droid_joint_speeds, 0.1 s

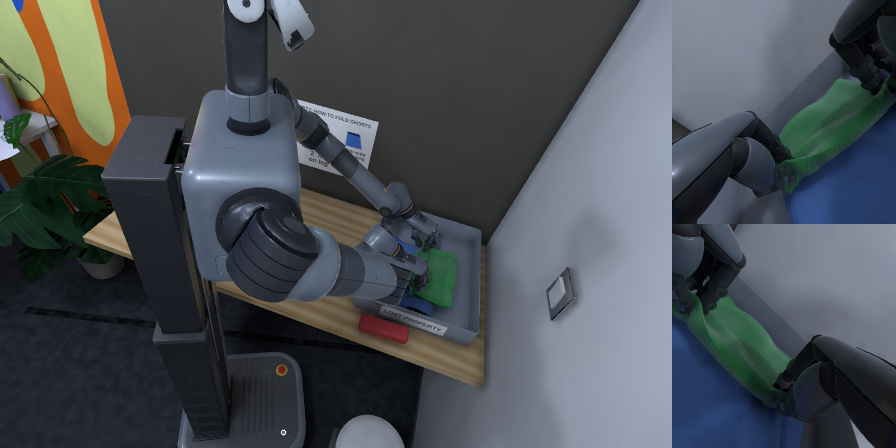R joints 59 -5 -110 54 20 -78 127, 549 104 64, 24 -13 -96, 91 -31 27, 2, tips 14 33 124, 24 49 125, 6 53 127, -13 47 121. L joints 27 51 -59 78 56 -7 0, 627 251 68, 26 -11 -96, -80 54 -27, 2, tips 16 -35 124, 24 -53 126, 6 -54 126, -13 -50 122. Torso joints 829. Base. Camera 77 -541 954, 19 70 -69, 98 -14 14

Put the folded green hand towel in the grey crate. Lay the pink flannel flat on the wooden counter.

[-0.14, -0.03, 0.12, -0.10, -0.17, 0.01, -0.08, 1.00, 0.000, 0.000, 0.000, 0.000, 0.000, 0.000, 0.000, 0.000, 0.000, 0.000, 0.000, 0.000, -0.02, -0.01, -0.01, -0.02, -0.01, 0.04, -0.01, 1.00, 0.000, 0.000, 0.000, 0.000, 0.000, 0.000, 0.000, 0.000, 0.000, 0.000, 0.000, 0.000, 0.000, 0.000, 0.000, 0.00]
